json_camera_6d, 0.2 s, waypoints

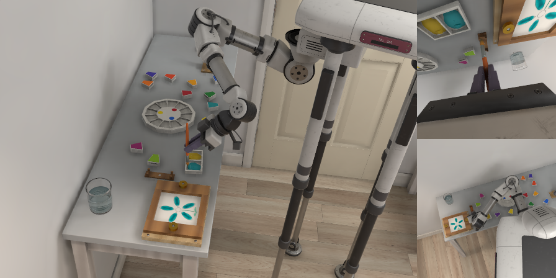R -63 26 1494, -75 50 44, -3 63 -78, 9. Base. Camera 1099, 5 -78 -63
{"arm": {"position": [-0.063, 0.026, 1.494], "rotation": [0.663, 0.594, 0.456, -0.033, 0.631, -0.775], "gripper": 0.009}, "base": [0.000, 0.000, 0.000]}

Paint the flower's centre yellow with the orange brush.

{"arm": {"position": [-0.080, 0.086, 1.416], "rotation": [0.653, 0.494, 0.574, 0.191, 0.626, -0.756], "gripper": 0.000}, "base": [0.000, 0.001, 0.000]}
